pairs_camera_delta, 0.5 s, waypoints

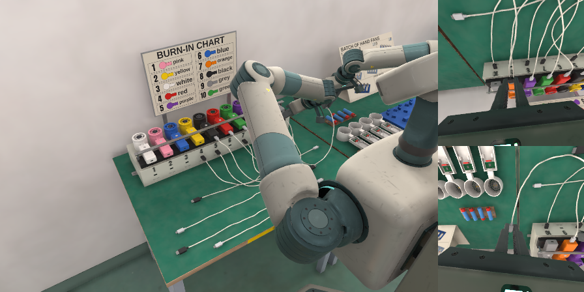R 477 -183 1310, -7 50 86, -95 22 -21, 12. L 276 -128 1261, -35 24 91, -83 37 -41, 16. Base. Camera 1657, -5 -78 -62

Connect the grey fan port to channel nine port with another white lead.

R: position x=+5 y=-36 z=+31 rotation rx=-0.5 ry=-9.3 rz=-7.7 grip=-12 | L: position x=+15 y=+36 z=+73 rotation rx=+0.5 ry=+3.6 rz=+2.4 grip=-16 | base forward=+0 left=+0 turn_left=+0.0
